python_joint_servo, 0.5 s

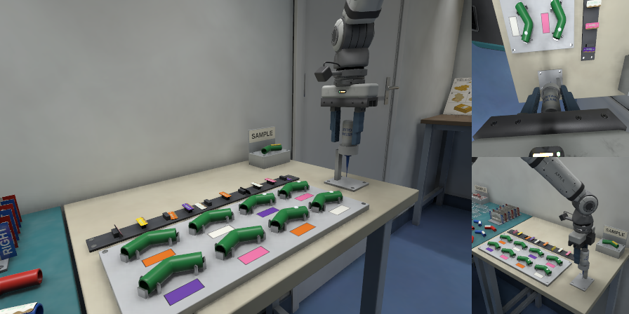R joints 25 36 100 0 44 -128, 559 -228 119, 0 0 -100, 97 24 0, 41. Torso joints 510. Camera 113 238 235, 89 -37 -25, -39 -92 -4
arm.servo_j([0.428, 0.623, 1.751, 0.002, 0.767, -2.238])
arm.gripper.move(0.041)
torso.move(0.510)

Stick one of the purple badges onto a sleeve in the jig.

arm.servo_j([0.268, 0.779, 1.604, -0.001, 0.758, -2.028])
